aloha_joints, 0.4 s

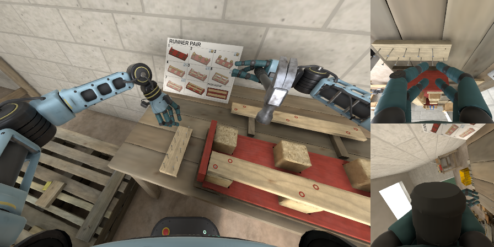R joints 82 64 -86 83 0 50 -75, 597 -200 268, 38 93 0, -32 13 -94, 0, tips 19 22 128, 19 32 141, -19 13 140, -19 -11 140. L joints 82 35 -84 87 -72 76 31, 491 45 90, -15 -46 -87, 95 -31 0, 13, tips 19 15 131, 19 -14 131, -19 -14 131, -19 14 131. Torso joints 631. Base. Head 0 50. Camera 131 -1 514, 63 0 -77, 0 -100 0
[1.437, 0.607, -1.458, 1.516, -1.257, 1.321, 0.541, 0.12, 0.019, 0.015, 0.131, 0.019, -0.014, 0.131, -0.019, -0.014, 0.131, -0.019, 0.014, 0.131, 1.438, 1.122, -1.506, 1.440, 0.006, 0.867, -1.308, 0.00, 0.019, 0.022, 0.128, 0.019, 0.032, 0.141, -0.019, 0.013, 0.140, -0.019, -0.011, 0.140, 0.631, 0.000, 0.000, 0.000, 0.002, 0.880]

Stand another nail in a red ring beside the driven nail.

[1.325, 0.601, -1.503, 1.467, -1.316, 1.224, 0.455, 0.12, 0.019, 0.015, 0.131, 0.019, -0.015, 0.131, -0.019, -0.015, 0.131, -0.019, 0.014, 0.131, 1.456, 1.124, -1.521, 1.445, -0.007, 0.865, -1.253, 0.00, 0.019, 0.054, 0.094, 0.019, -0.026, 0.123, -0.019, 0.005, 0.139, -0.019, -0.010, 0.139, 0.632, 0.000, 0.000, 0.000, 0.000, 0.881]
